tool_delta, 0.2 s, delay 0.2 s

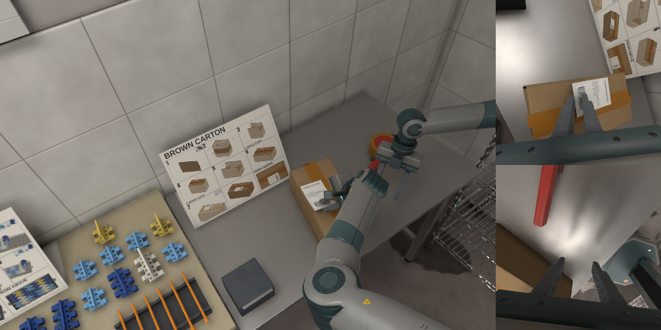R 361 984 690, -15 96 -22, 83 0 -56, 60. L 152 949 628, -31 87 39, -27 -47 84, 16. Base. Camera 1077, -8 76 65, 99 10 0

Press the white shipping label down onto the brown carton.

R500500500 L503479482 B500500500
